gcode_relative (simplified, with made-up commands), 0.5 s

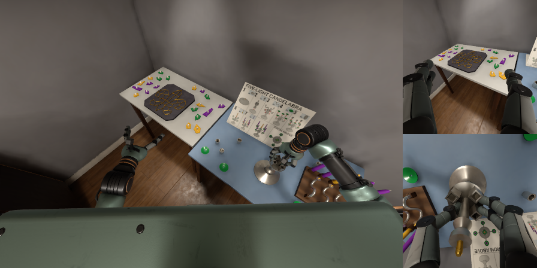R 359 -393 933, 0 0 -100, 71 70 0, 28, tips 0 -22 144, 12 23 146, -12 22 146. L 451 243 1062, 97 -8 -25, -12 -98 -17, 126, tips 0 75 145, 12 -74 147, -12 -74 147. Base. Camera 120 -2 1567, 54 -1 -84, -2 -100 0

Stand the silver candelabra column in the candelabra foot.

T1 G91 G1 X1.9 Y-8.7 Z-0.2 A0.0 B-0.1 C-57.7 S12.9
